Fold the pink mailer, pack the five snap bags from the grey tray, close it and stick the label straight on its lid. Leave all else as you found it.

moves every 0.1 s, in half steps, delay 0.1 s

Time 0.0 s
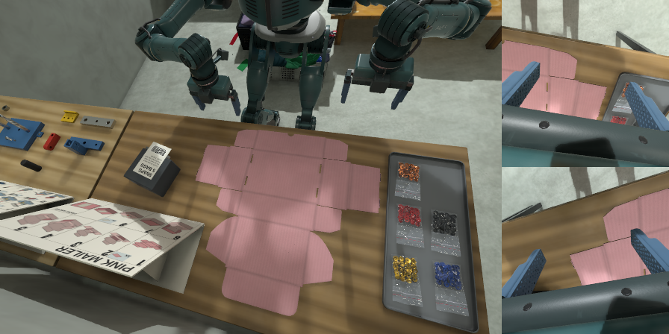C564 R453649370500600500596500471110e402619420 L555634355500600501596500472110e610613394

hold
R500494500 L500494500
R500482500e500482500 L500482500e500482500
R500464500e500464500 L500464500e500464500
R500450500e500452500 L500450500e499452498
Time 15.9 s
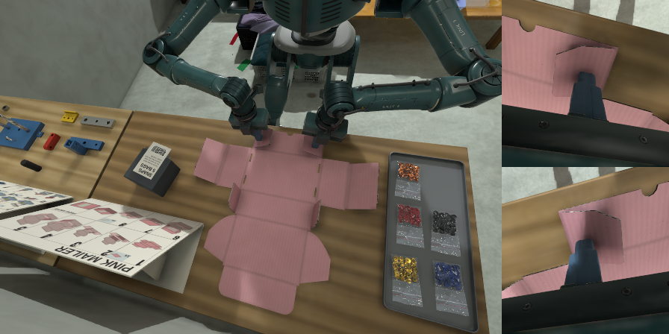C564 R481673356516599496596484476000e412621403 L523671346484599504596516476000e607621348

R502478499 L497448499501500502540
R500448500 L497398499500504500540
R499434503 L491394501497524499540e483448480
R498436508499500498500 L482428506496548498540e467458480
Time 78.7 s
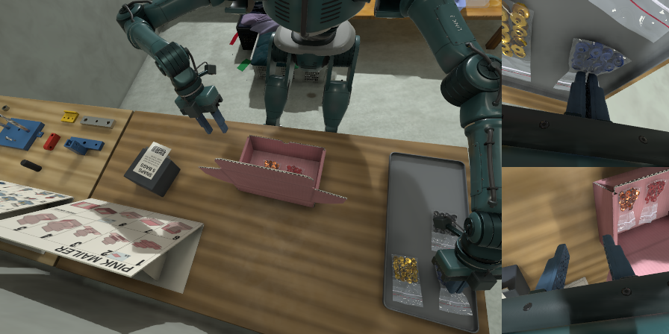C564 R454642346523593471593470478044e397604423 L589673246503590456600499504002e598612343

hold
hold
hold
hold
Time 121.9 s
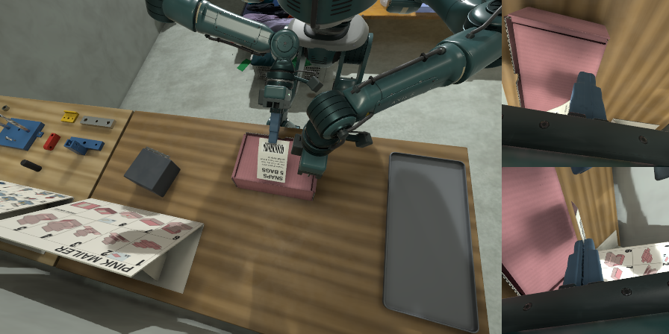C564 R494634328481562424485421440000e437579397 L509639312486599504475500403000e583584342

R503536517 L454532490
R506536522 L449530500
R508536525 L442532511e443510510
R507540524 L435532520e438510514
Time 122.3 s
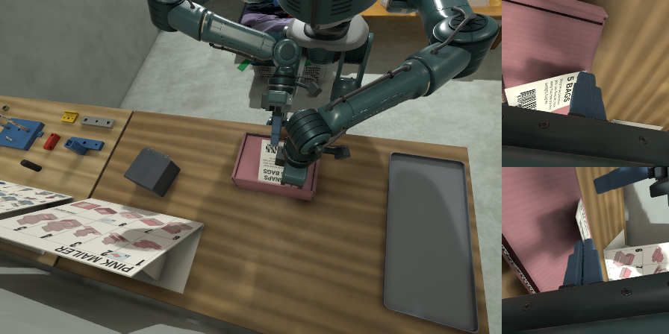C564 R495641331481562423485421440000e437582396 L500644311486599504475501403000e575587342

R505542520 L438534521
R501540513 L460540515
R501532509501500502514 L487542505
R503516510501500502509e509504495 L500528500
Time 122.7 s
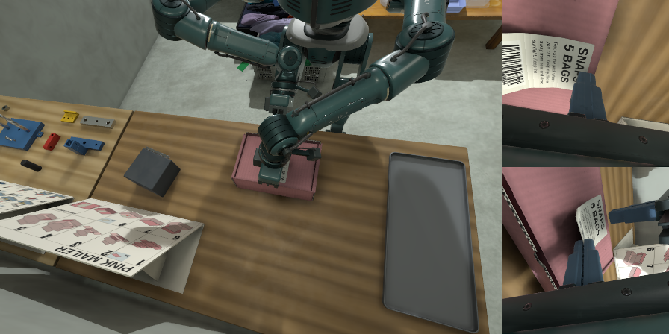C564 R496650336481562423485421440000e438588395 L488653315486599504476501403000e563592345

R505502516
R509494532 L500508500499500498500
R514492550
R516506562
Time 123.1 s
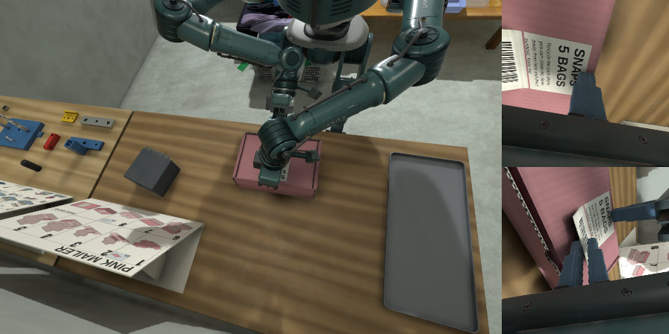C564 R497651341481562424485421440008e439587394 L488654315487599503476500403000e563592345

R517522564
R511542542
R503554512
R495546487
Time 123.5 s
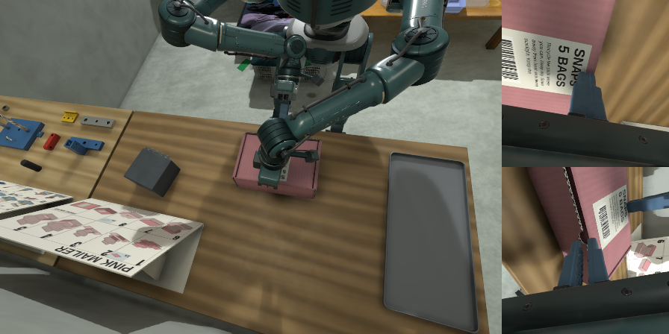C564 R500655352481562424485421440008e440591393 L488654315487599503476500403000e563592345

R494526478 L502510503
R494510482 L506510522
L512510547
L516512565503500501500
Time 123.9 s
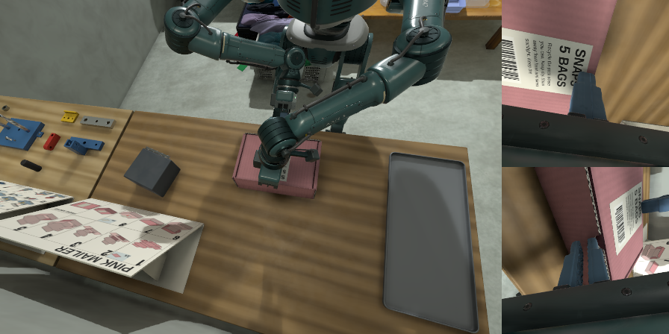C564 R499661349481562424485421440008e441595392 L488654316486599502476499403000e565592344

L519512570e536486490
L518512573
L517512576
L518512573
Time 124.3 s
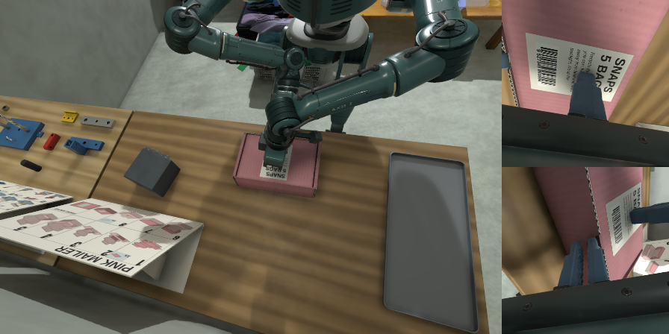C564 R499661349481562424485421440008e441594392 L492655328486599502476498403000e572588343

R500502496 L517512567504502500500
L512512544
L507512524
hold
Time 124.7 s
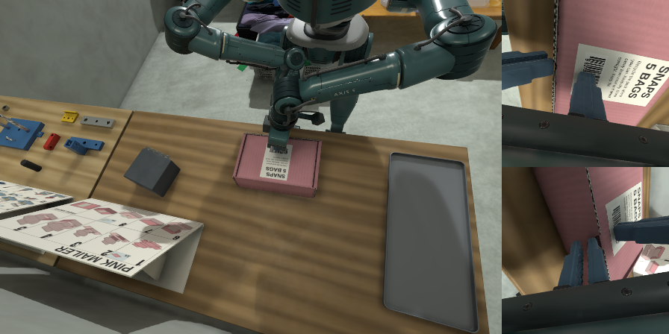C564 R499661349481562424485421440008e441595392 L494655340485599502476498403000e577587342

L503510505503500498500
hold
R499500498500500500540 L503506505503500498540
R500490516502500499540 L505486504503500498540e501486502
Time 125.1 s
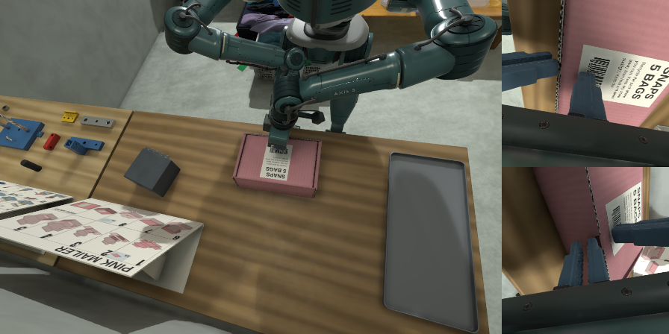C564 R499661349481562424485421440008e441595392 L495655340486599502476499403000e577587342

R496476537504500500540 L513460502502500499540
R471456545512500497540e460454531 L538442501500500500540
R441444542522500494540 L569440503500500500540
R418436537528500493535 L592442501500500500540
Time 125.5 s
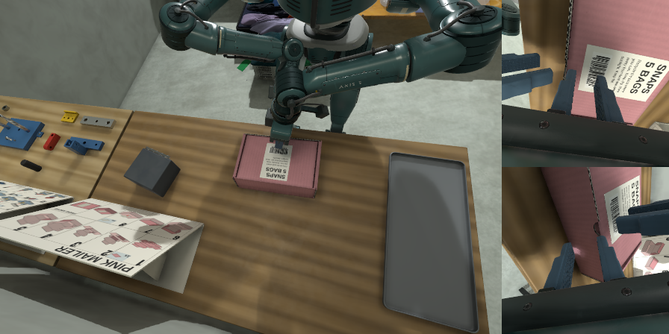C564 R497656355481565426485424437035e437590395 L498648341487599503476500403029e580583342

R406430537532500491500 L604442503502500499532
R404428538532500491500 L610444504e611474518
R406428537532500491500 L610444504e611474527
R406428537532498491500 L610444504
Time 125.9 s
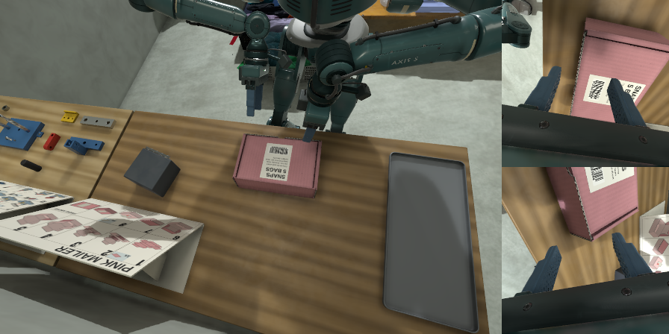C564 R477642362485580442481440423070e417577419 L519636342486599503476500403065e602577344

R411430534532498491500 L603446504
R443454522520500495500 L568466504500500500500
R479484508508500498500
L503500498502500499500
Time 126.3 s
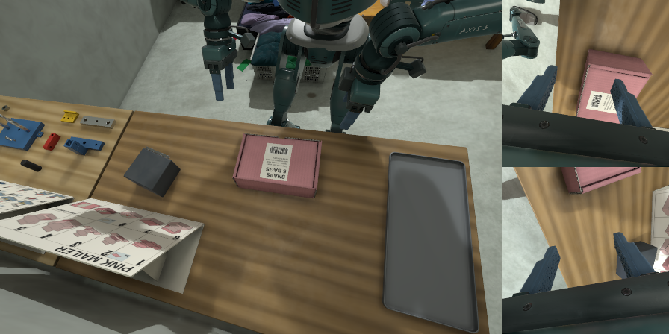C564 R461629369490590458478457412070e409574441 L539626343486599503476499403070e621575351

hold
hold
hold
R499500498
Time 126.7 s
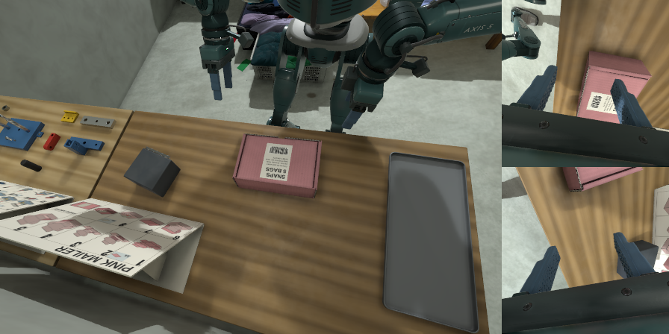C564 R460629369490591459478458412070e409574441 L539626343486599503476500403070e621575351

R497500499
L501500502
hold
hold
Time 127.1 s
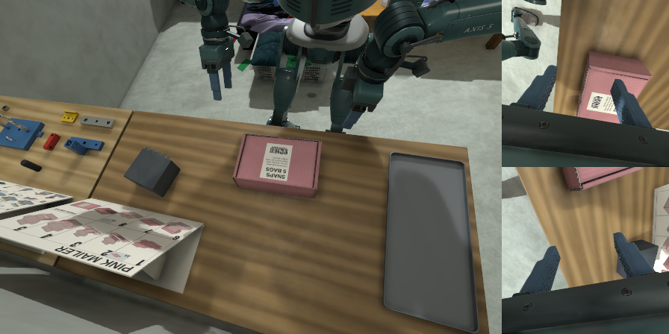C564 R460629369490591459478458412070e409574441 L539626343486599504476500403070e621575351

hold
hold
hold
hold
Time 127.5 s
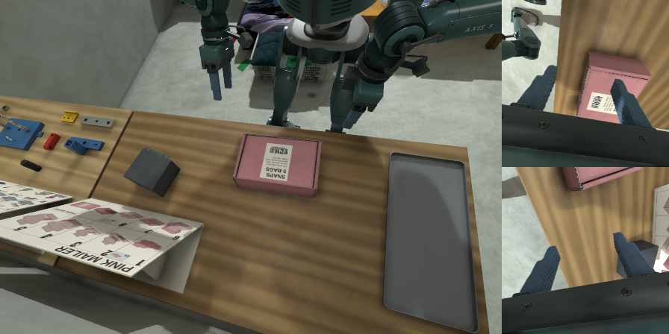C564 R460629369490591459478458412070e409575441 L539626343486599503476500403070e621575351

hold
hold
hold
hold
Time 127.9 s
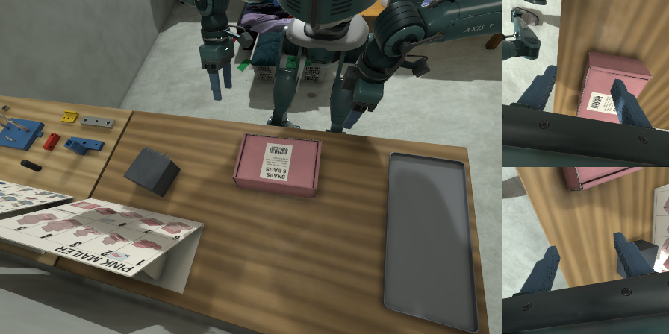C564 R460629369490591459478458412070e409575441 L539626343486599503476500403070e621575351

done
